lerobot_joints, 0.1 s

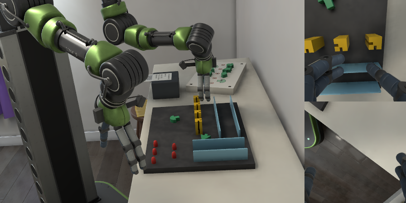R joints -8 58 17 6 -115 9, 666 -124 174, 0 0 -100, 100 0 0, 126, tips 0 -75 146, 12 74 147, -12 74 147. L joints 12 9 87 -38 -111 -73, 468 370 94, 0 0 -100, -63 78 0, 35, tips 0 27 145, 12 -25 146, -12 -26 147. Torso joints 744. Base. Camera 1334 -499 656, -73 53 -42, 63 77 -11
{"right_j1.pos": -8.4, "right_j2.pos": 58.2, "right_j3.pos": 17.4, "right_j4.pos": 5.9, "right_j5.pos": -115.2, "right_j6.pos": 9.0, "right_grip.pos": 100, "right_thumb_x.pos": 0.0, "right_thumb_y.pos": -74.8, "right_thumb_z.pos": 145.6, "right_index_x.pos": 11.5, "right_index_y.pos": 73.6, "right_index_z.pos": 146.7, "right_middle_x.pos": -11.5, "right_middle_y.pos": 73.6, "right_middle_z.pos": 146.7, "left_j1.pos": 12.2, "left_j2.pos": 8.7, "left_j3.pos": 87.2, "left_j4.pos": -38.2, "left_j5.pos": -111.2, "left_j6.pos": -72.7, "left_grip.pos": 28, "left_thumb_x.pos": 0.0, "left_thumb_y.pos": 26.7, "left_thumb_z.pos": 145.3, "left_index_x.pos": 11.5, "left_index_y.pos": -25.4, "left_index_z.pos": 146.2, "left_middle_x.pos": -11.5, "left_middle_y.pos": -25.9, "left_middle_z.pos": 146.9, "t1.pos": 744.3, "forward.pos": 0.0, "left.pos": 0.0, "turn_left.pos": 0.0}

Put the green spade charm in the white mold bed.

{"right_j1.pos": -8.4, "right_j2.pos": 58.2, "right_j3.pos": 17.5, "right_j4.pos": 5.9, "right_j5.pos": -115.2, "right_j6.pos": 9.0, "right_grip.pos": 100, "right_thumb_x.pos": 0.0, "right_thumb_y.pos": -74.8, "right_thumb_z.pos": 145.6, "right_index_x.pos": 11.5, "right_index_y.pos": 73.6, "right_index_z.pos": 146.7, "right_middle_x.pos": -11.5, "right_middle_y.pos": 73.6, "right_middle_z.pos": 146.7, "left_j1.pos": 4.5, "left_j2.pos": 14.0, "left_j3.pos": 81.0, "left_j4.pos": -37.0, "left_j5.pos": -111.6, "left_j6.pos": -69.9, "left_grip.pos": 28, "left_thumb_x.pos": 0.0, "left_thumb_y.pos": 26.2, "left_thumb_z.pos": 145.5, "left_index_x.pos": 11.5, "left_index_y.pos": -24.9, "left_index_z.pos": 146.1, "left_middle_x.pos": -11.5, "left_middle_y.pos": -26.0, "left_middle_z.pos": 146.8, "t1.pos": 744.3, "forward.pos": 0.1, "left.pos": -0.2, "turn_left.pos": 0.0}
